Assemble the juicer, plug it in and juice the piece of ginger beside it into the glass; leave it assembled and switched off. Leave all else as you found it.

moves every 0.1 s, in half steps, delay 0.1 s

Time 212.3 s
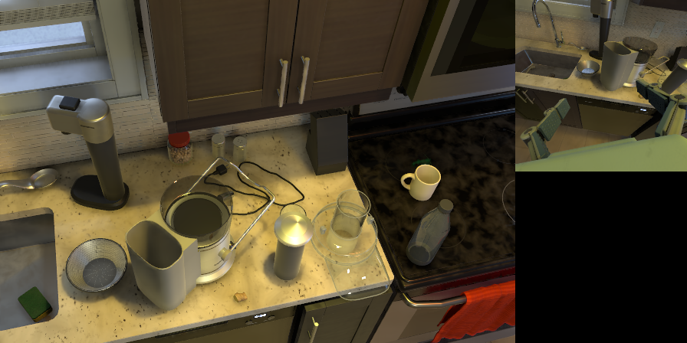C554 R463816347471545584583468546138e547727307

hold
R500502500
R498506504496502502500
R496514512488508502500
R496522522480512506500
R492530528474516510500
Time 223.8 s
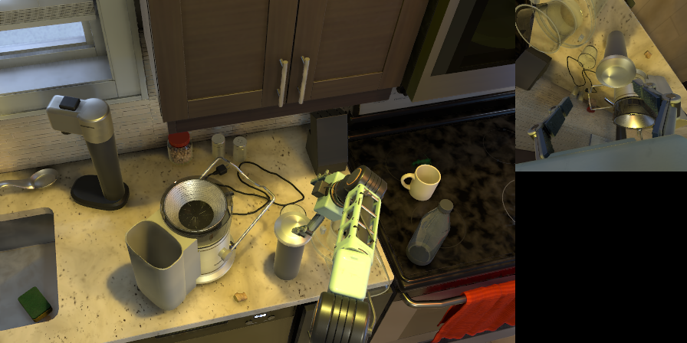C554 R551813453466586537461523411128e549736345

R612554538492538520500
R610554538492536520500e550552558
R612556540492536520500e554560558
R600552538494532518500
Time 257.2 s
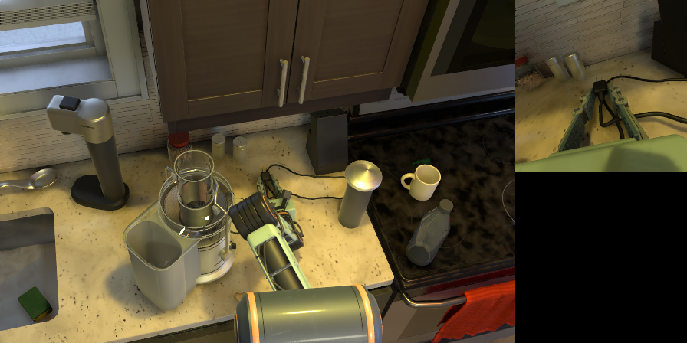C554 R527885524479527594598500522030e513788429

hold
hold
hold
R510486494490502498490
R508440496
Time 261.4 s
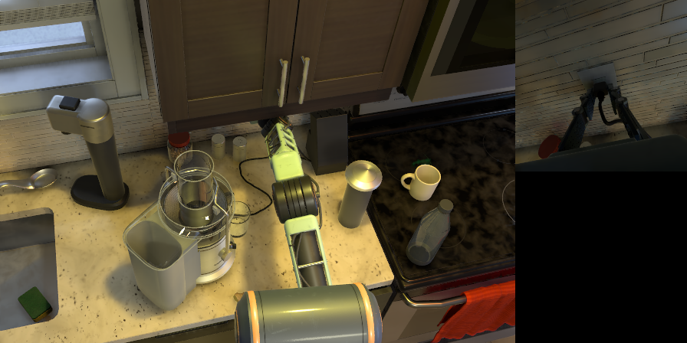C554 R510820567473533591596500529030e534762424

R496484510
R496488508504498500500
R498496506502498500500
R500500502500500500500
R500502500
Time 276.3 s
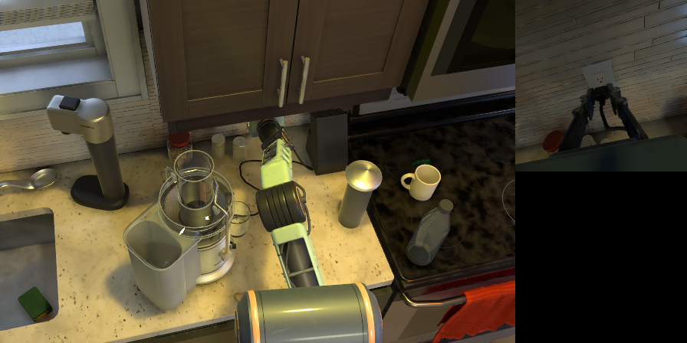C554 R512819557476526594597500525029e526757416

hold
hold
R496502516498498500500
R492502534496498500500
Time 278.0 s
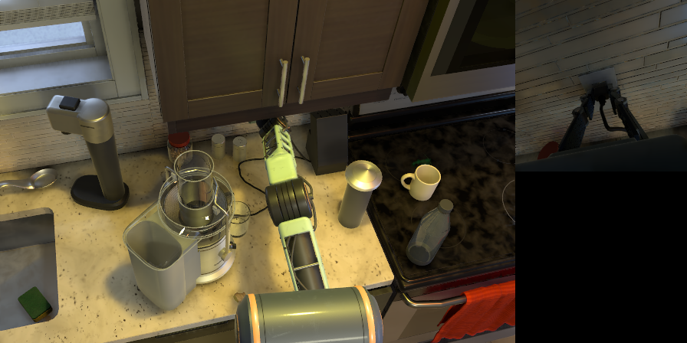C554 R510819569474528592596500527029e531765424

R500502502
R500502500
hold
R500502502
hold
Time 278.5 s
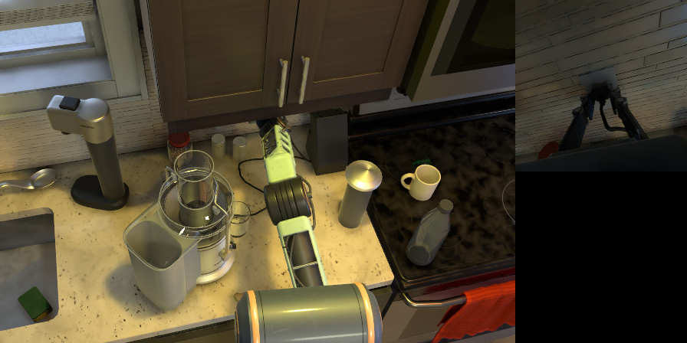C554 R510819569474528593596500527029e531764424

hold
R500502502500500500519
hold
hold
hold
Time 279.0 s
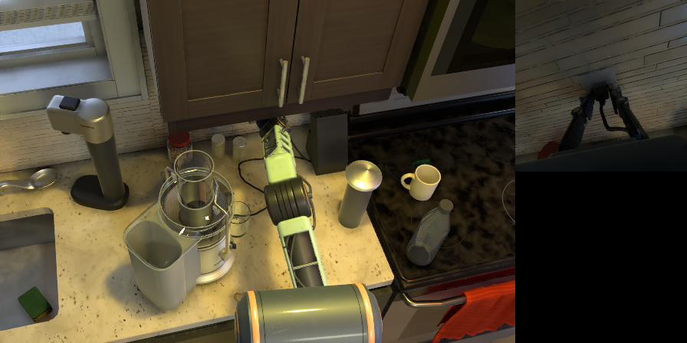C554 R510819569474528592596500527037e531764424

hold
hold
R502498482506500502500e490490490
R510494454520500506500
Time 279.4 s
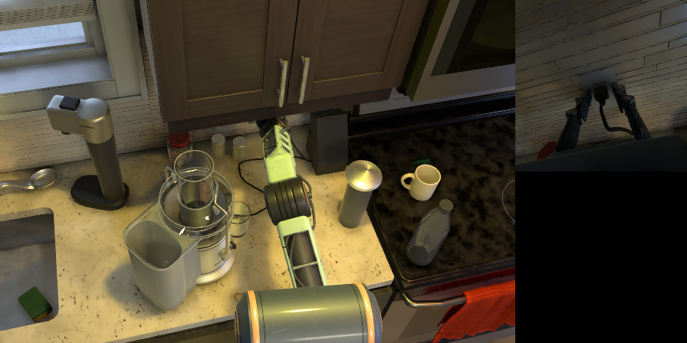C554 R510819569474527593596500527048e531764424

R518484426530502508500
R526482408532504508500
R530488400526504506500
R530502398
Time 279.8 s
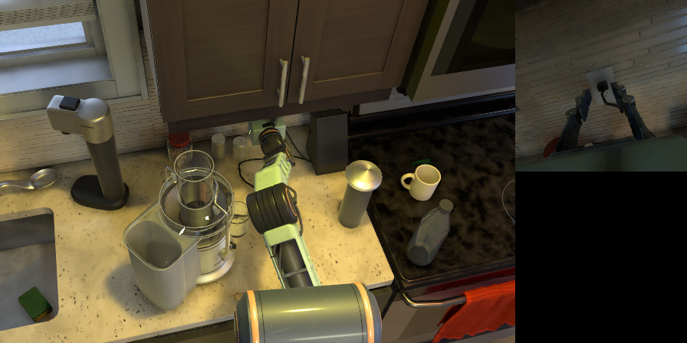C554 R513817554474510596597501526048e522760416

R528520402502500502500
R530540404496500502500e510470472
R542558416484504508480
R556570430466506518500
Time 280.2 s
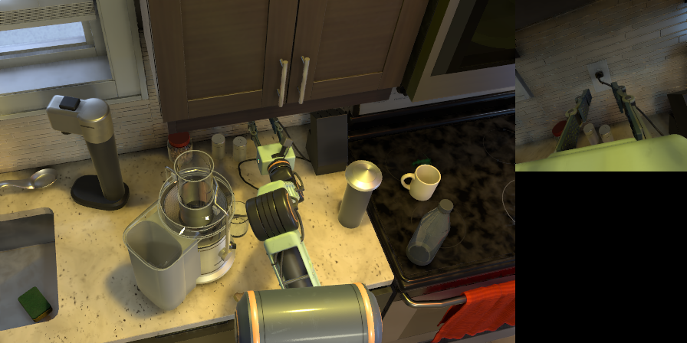C554 R521822531476506597597502524048e521753408

R566574440452506526500
R572574446446508530500
R564568450444510530500
R550562448444510532500
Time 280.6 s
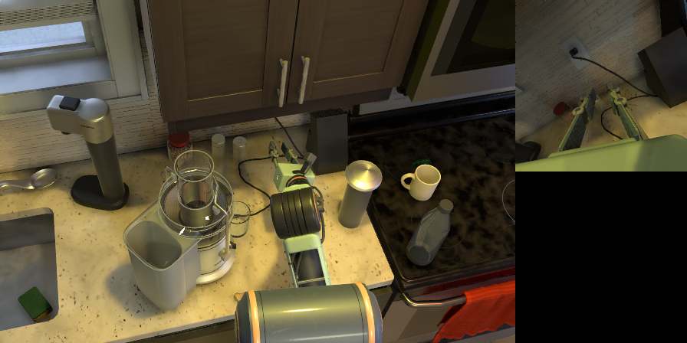C554 R535838518477534591595528513028e532745404

R534552446446512534500
R520544446448514534500
R506538444448514536500
R498532444450514538500
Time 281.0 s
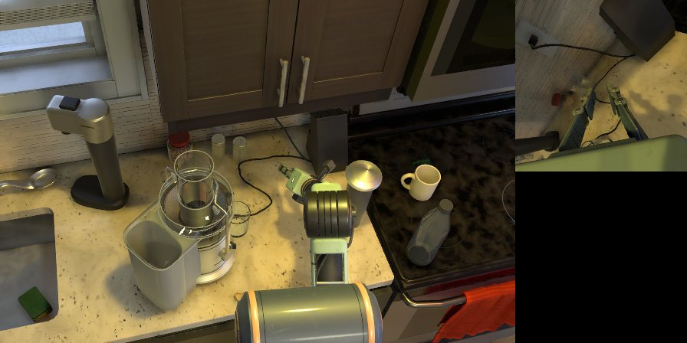C554 R541848508473558577587550492028e547739400

R492528446452516538500
R484526444450518538500
R476526442450518538500
R472524440450518538500
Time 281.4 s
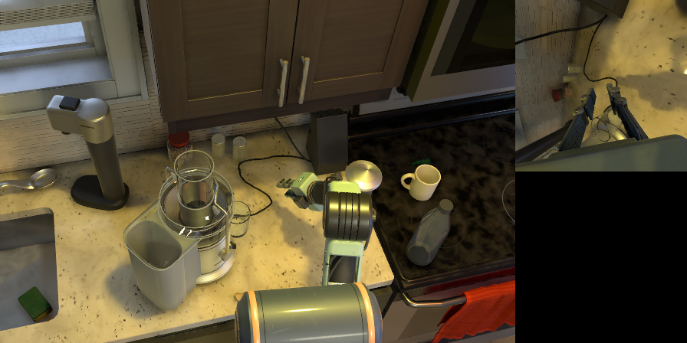C554 R539854494461575554564564458028e556737398

R470522440452518538500
R468518440452518540500
R466518440452518540500
R464516442452520540500
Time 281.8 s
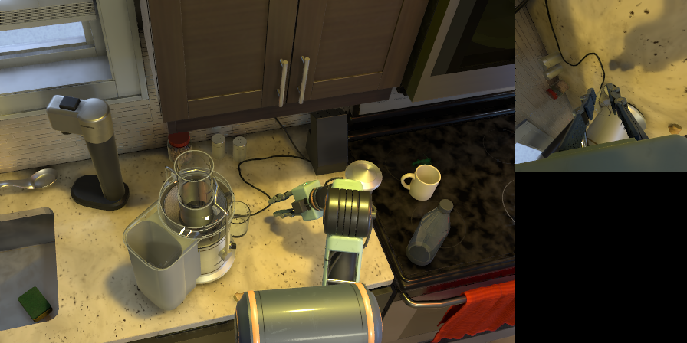C554 R533859481445576533538559429028e557739401

R464514444452520540500
R464514442452518540500
R464516442454518538500
R464514442454520538500
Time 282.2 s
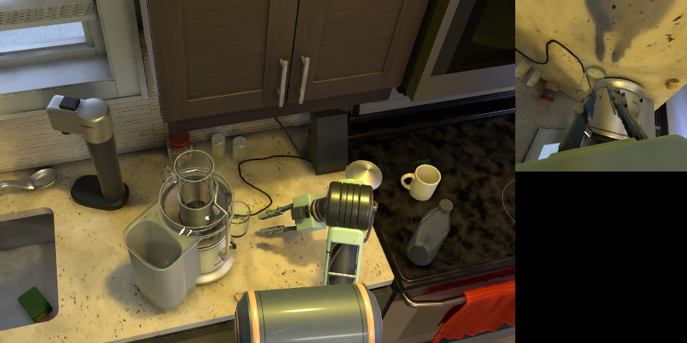C554 R525862469427566517512537408028e559743408

R464512444454520538500
R466514444454518540500e516542548
R474510458464514532500
R488506480
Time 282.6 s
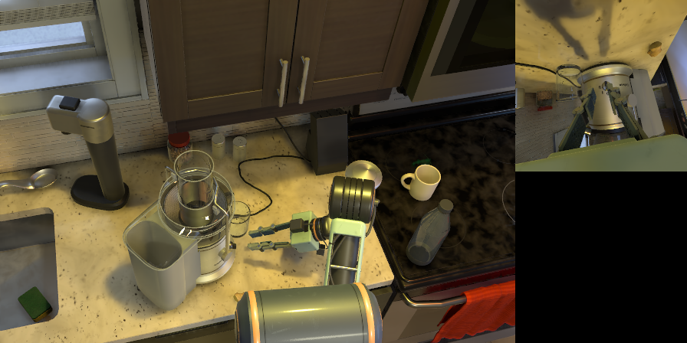C554 R518865458414550510493508401028e562750417

hold
R500500500500500500500
R500500500
hold
R488506502500500498491
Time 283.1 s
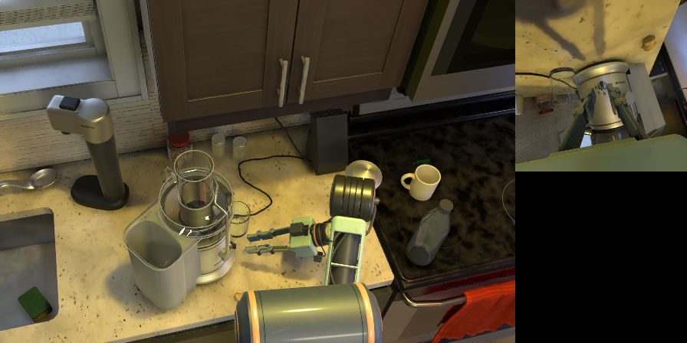C554 R517866455411545509490500401028e564753419

R466518504
R452524504
R460520504
R476512502
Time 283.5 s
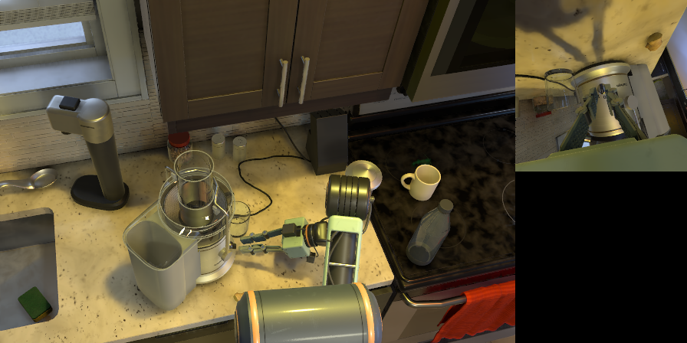C554 R511869456411546509490500401019e561755421

R492506502502500500500
R498502500
hold
R500500500500500500481
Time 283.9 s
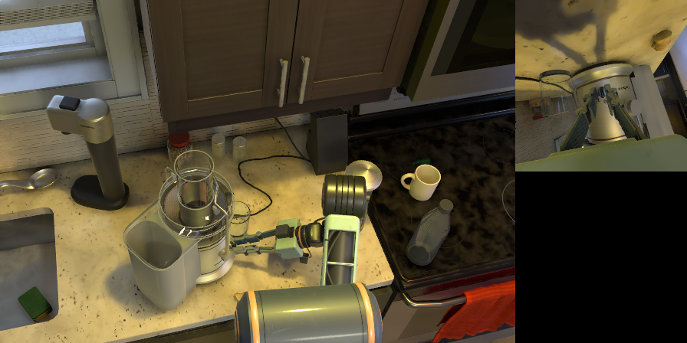C554 R508870456411545509490500401019e560756422

hold
hold
hold
hold
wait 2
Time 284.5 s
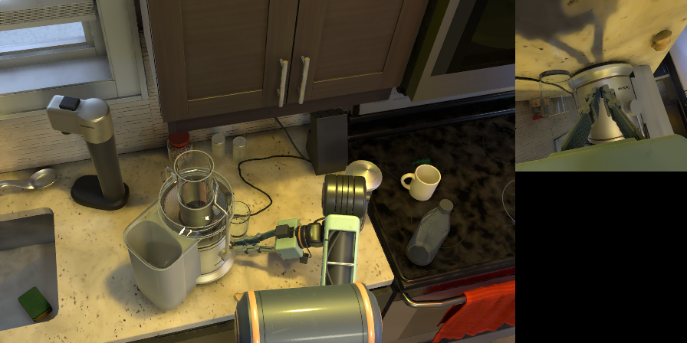C554 R507870456411545509490500400007e560756423

hold
hold
hold
hold
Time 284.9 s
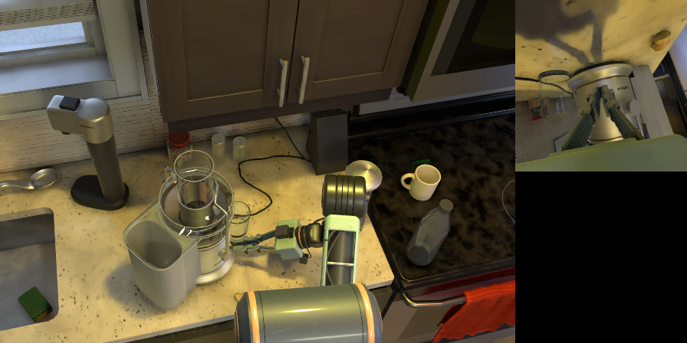C554 R507870456411545509490500400006e560756423

hold
R502500504476500502500
R502500506452500504500
R502500506442500504500
R502500506442502504500
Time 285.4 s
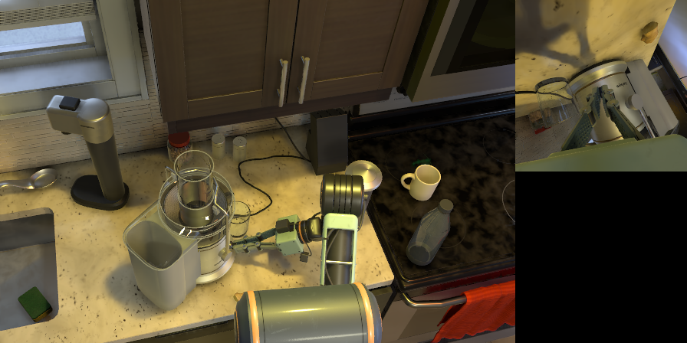C554 R507870456410544498491477403006e559758425

R502500506442502504500
R500500506442502504500
R500500506444502504500
R500500506448502504515
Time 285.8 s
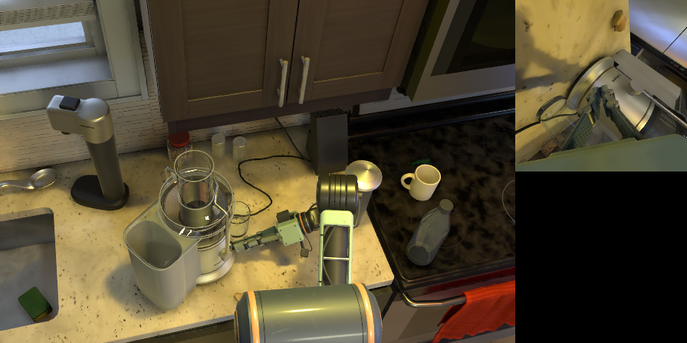C554 R508871457409536480493438422006e559767431

R502500506466502502500
hold
R500500498
hold
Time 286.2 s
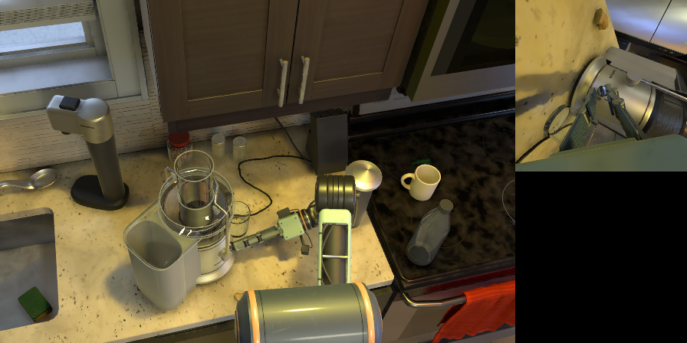C554 R508871458408530474493423436022e559773435

hold
hold
R524492504508500494500
R546486508516502484500
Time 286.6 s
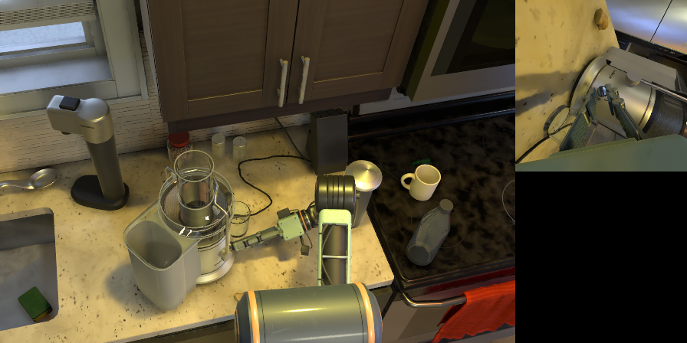C554 R508871458408531474493424436022e559773435

R538488502526502472500
R512496492534502466540
R498502486540502460540
R496504486542502456540
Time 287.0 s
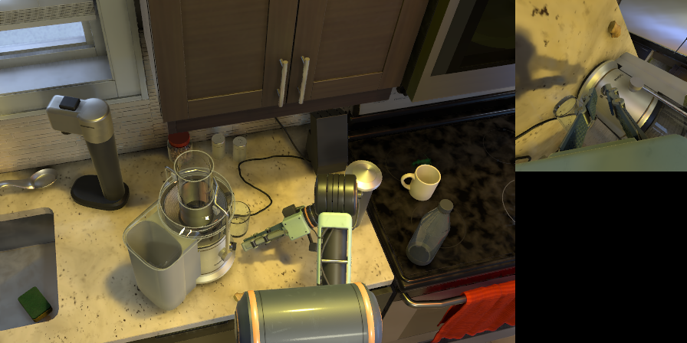C554 R514869457417554485477443421024e556760426

R494502486542502456538
R494502486542502456500
R494504484542502456500
R496504486540504458500
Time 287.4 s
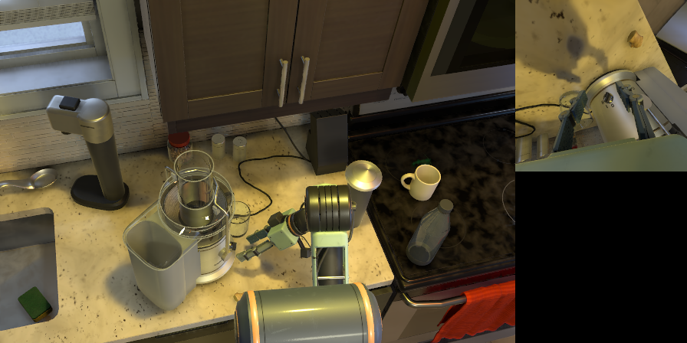C554 R513869455438578508463480409066e548742406

R500502490524502472500
R502500496
hold
hold
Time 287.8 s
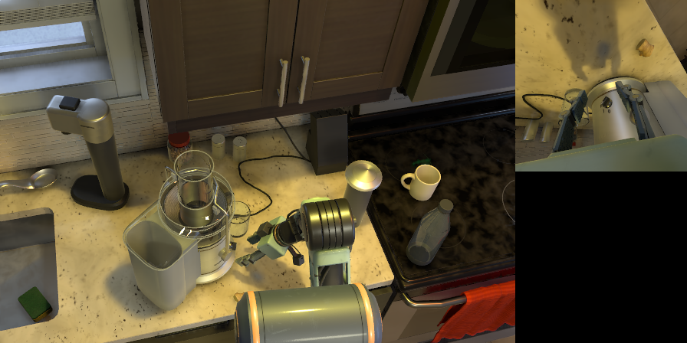C554 R513870453452585521460500408066e546735392

B499500500
B491501500
B477503500
B462505500
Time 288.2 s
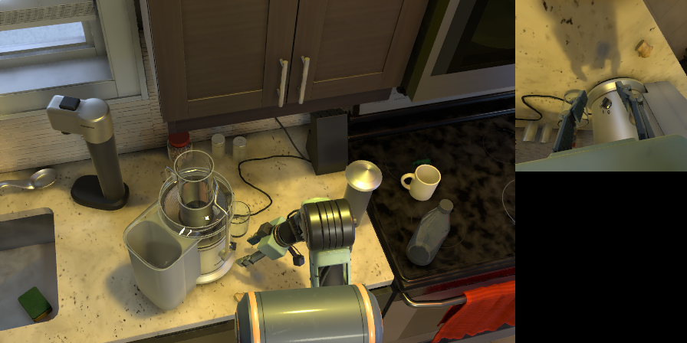C554 R513870451452585521460500408066e546735391

B451507500
B447508500
B449507500
B459505500
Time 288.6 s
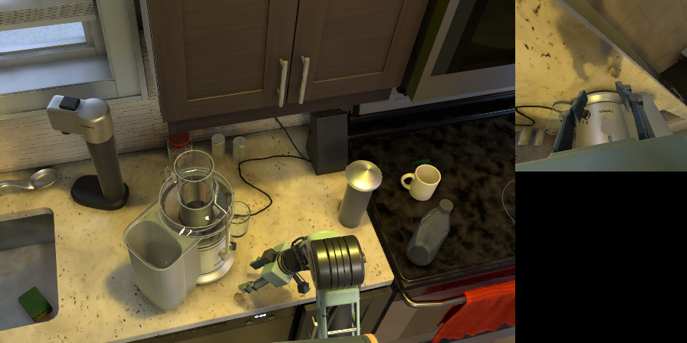C554 R515870432452585521460500408066e548735372

B473503500
B489502500
R498502504500500500500
hold
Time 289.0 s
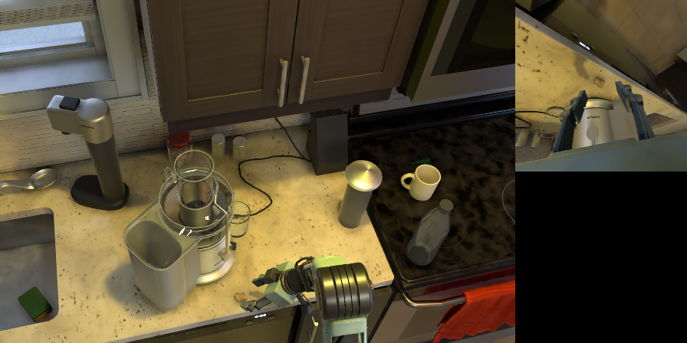C554 R516869419452585521460500408066e550735359

hold
hold
hold
hold
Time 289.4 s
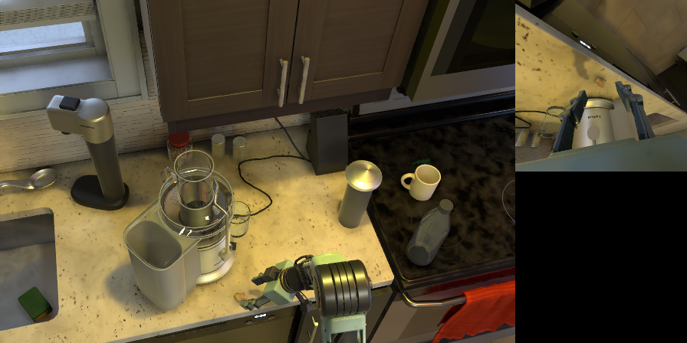C554 R516870420452585521460500408066e550735360

R482532510500500500490
R466560520
R464564520
R474546512
